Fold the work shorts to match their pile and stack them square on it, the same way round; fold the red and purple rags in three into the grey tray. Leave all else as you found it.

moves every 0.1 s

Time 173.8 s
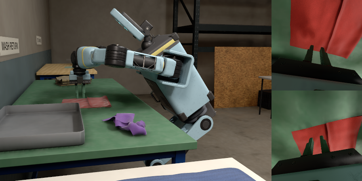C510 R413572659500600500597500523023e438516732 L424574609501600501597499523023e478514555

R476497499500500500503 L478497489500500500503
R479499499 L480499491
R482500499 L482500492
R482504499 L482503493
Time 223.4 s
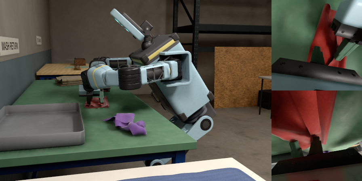C510 R453583623513580441597500523000e437535731 L435585623486580559597500522000e495536534

hold
hold
hold
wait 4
R502501501
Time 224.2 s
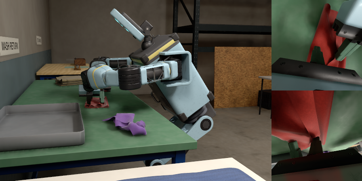C510 R454583623513580441597500523000e437535731 L435585623486580559597500522000e495536534

R505501501
R506501501
R506501501
R506501501
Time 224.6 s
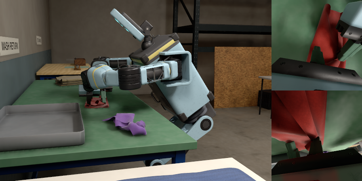C510 R456583624513580441597500523000e437535732 L435585623486580559597500522000e495536534

R506502501
R507502501
R506501501
R506501502
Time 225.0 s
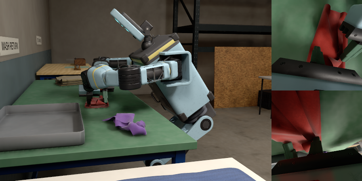C510 R459583624513580441597501523000e437535732 L435585623486580559597500522000e495536534

R506501502
R506501501
R505501501
R505501501
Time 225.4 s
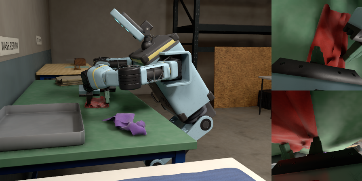C510 R461583625513580442597500523000e437536732 L435585623486580559597500522000e495536534

R505501501
R506501501
R505501501
R503501501
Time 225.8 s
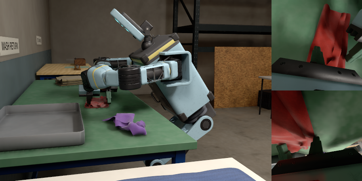C510 R464584625513580442597500523000e437536732 L435585623486580559597500522000e495536534

hold
hold
hold
R499491503 L500498498
R498482506 L500493496
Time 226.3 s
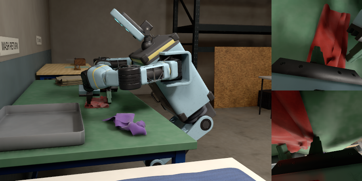C510 R464584626514580442597500523000e437535732 L435585623486580559597500522000e495536534

R496479509 L501489495
R495483511 L503489495499500499500
R486490512 L504493494496500498500
R476497512 L505497493493500498500
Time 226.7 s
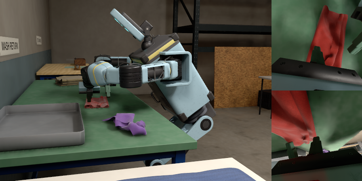C510 R461575630513580442597500523000e438532738 L436580620487582557597499523000e496533533

R464501511e504501517 L506499492491500498500
R456500509e504501515 L507499492491500498500
R458500507e502502508 L507499493491500498500
R466502506e501504504 L506500494491500498500
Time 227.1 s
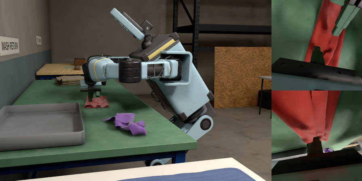C510 R444575634514580441597500523000e439532744 L438580617490588546597500523000e495528534

R478504503e501505503 L505503497
R487505501e500503499 L503503499
R493511500 L503508500
R495513500 L502510500
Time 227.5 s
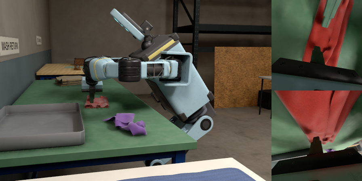C510 R437578635514580442597500523000e439534744 L440582616491591541597500523000e494528534

R496511500 L500509500
R497510500 L500509500
R499506500
hold
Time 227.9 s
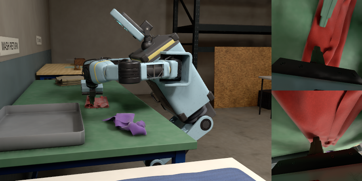C510 R436582635514580441597500523000e440537744 L440585616491591541597500523000e494530534

hold
hold
R500501500
R500502500
R500503500
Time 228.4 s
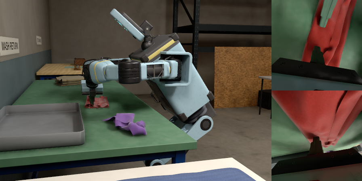C510 R436582635514580441597500523000e440537744 L440585616490591541597500523000e494530534

R500504500
R500504500
R500504500
R500504500
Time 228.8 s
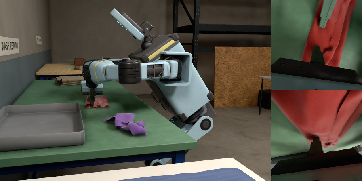C510 R436583635514580441597500523000e440538744 L440585616490591541597500523000e494530534

hold
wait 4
L503500500
L506500501
L508500502
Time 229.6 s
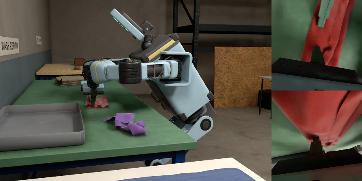C510 R436583635514580441597500523000e440538744 L442585616490591541597500523000e495530533

L509501502
L509501502e502495499
L510500503e502495499
L510500503
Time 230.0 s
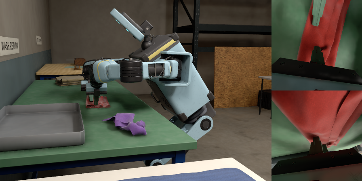C510 R436583635514580441597500523000e440538744 L446585617490591541597500523000e496528532

L510501502
L510500502
L510500502499500499500
L508500502
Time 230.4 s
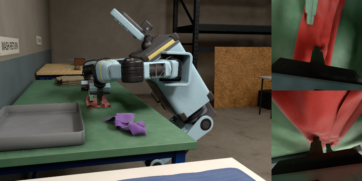C510 R436583635514580441597500523000e440538744 L451585618491591541597500523000e498528531

L506500502500500500500
L503500501
hold
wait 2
L500501500
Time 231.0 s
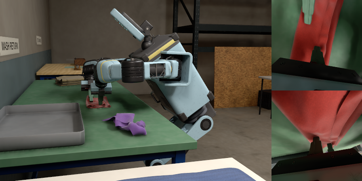C510 R436583635514580441597500523000e440538744 L452585619491591541597500523000e498528531

L500502500
L500502499
L500502499
L500503500
hold
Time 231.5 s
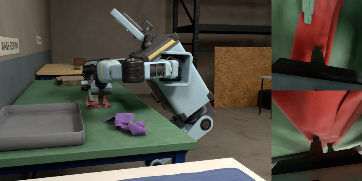C510 R436583635514580441597500523000e440538744 L452585618490591541597500523000e498529531

L500502500501500496500
L500501500502500490500
L500501500503500487500
L501501500503500486510
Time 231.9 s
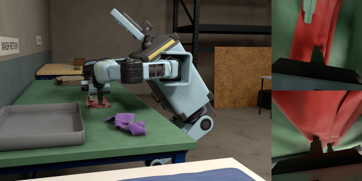C510 R436583635514580441597500523000e440538744 L452585618501590543597488523000e496530532

L501501500503500486507
L501500500503500486500
L501499501503500486505
L501498501503501487508
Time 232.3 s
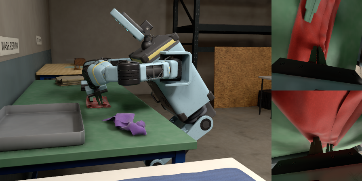C510 R436583635514580441597500523000e440538744 L452584618516587547593471522004e493532535

L501498501503501489500
L501498500503500490504
L501497500502500491500
L501498500502500492504
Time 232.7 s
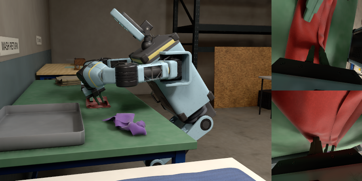C510 R436583635514580441597500523000e440538744 L453583619531581550587454520016e491534537

L501498501502500493500
L501500500501500495504
L501501500501500496500
L501501500501500497503
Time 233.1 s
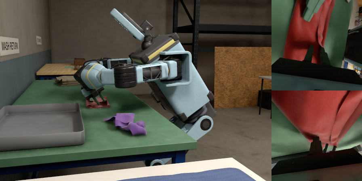C510 R436583635514580441597500523000e440538744 L453582619537577552582447519023e490535538

L501502500
hold
hold
L500502500
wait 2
L500503500499500501500
L501504500498500505500
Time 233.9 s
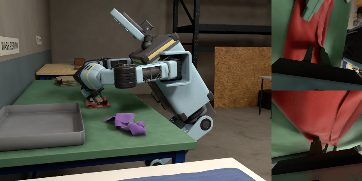C510 R436583635514580441597500523000e440538744 L454582619538576552582446519026e490535538

L501505500497499509500
L502505500497499512500
L502505500497500513500
L502505500496500514500
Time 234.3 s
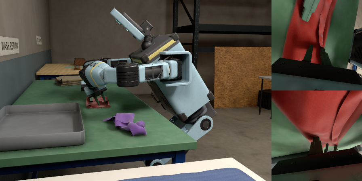C510 R436583635514580441597500523000e440538744 L454583619527583550589459521026e493533535

L502505500496500514500
L502505500496500513500
L502504500497500513504
L502504501497499513500
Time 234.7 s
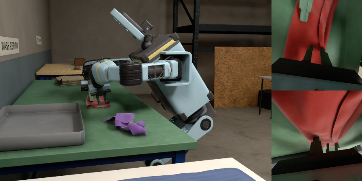C510 R436583635514580441597500523000e440538744 L455584619507589545596481522027e496531532

L503504501497499512506
L502504500497500510500
L501503500498500508500
L500503500499500505500
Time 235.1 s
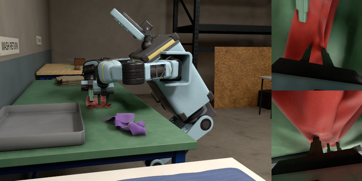C510 R436583635514580441597500523000e440538744 L456585619494591542597496523033e499530530

L500502500499500503500
L500502500
L500503500
hold
hold
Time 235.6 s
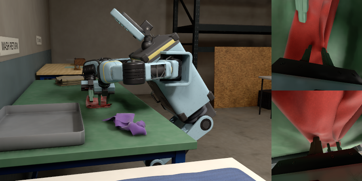C510 R436583635514580441597500523000e440538744 L456585620490591541597500523033e499530530

L500502500501500499500
L500502499504501496500
L500501499507501493500
L499500499510500491500
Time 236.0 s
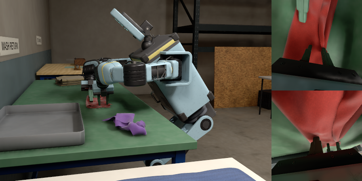C510 R436583635514580441597500523000e440538744 L456584619497588547597492522033e500532530

L499500499511499491500
L499501499512498489500
L499501499512498488500
L499501499512498489500
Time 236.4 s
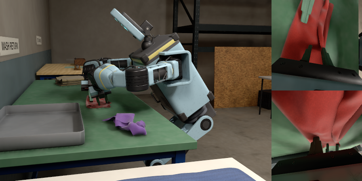C510 R436583635514580441597501523000e440538744 L455583619508578562594474522033e502536528

L499501499512497490500
L499501498511497490500
L498501498510497491500
L499502499509497493500
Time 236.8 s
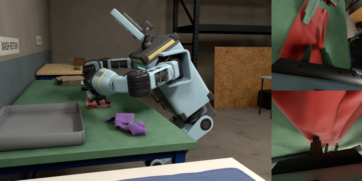C510 R436583635514580441597500523000e440538744 L455582619513567573590460520032e505541527

L499502499508497494500
L499502499506497496500
L499503499504497497500
L500503499
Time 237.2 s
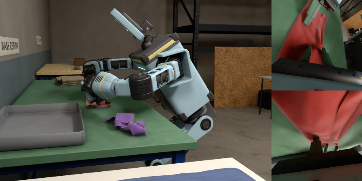C510 R436583635514580441597501523000e440538744 L454582619514559580586453520032e507544527

L500503499
hold
hold
R499497505 L499499500497501502496
R499492510501500499500 L497494501494502505491
